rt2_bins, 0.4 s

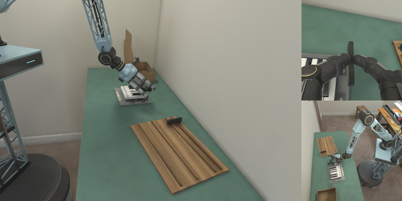R 700 381 119, 71 29 -64, 47 -87 12, 3, tips 0 -15 175, 30 95 176, 0 12 177, -30 98 175. Base. Camera 879 -593 555, -12 87 -47, 98 18 10

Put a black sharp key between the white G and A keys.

0 92 165 108 130 131 121 255 128 128 128 128 128 128 128 128 128 128 128 128 128 128 128
